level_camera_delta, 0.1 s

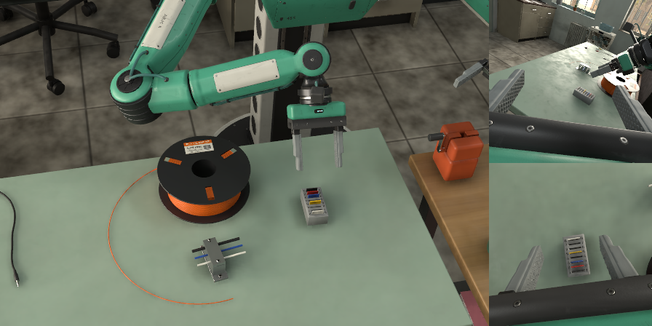R 181 1113 1050, 9 77 -63, -99 -1 -14, 70. L 507 1012 1138, -78 7 -62, -62 -13 77, 110. Camera 1252, 2 73 68, 100 -3 0

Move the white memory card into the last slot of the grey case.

R499495506501500500500 L500500500500500500500
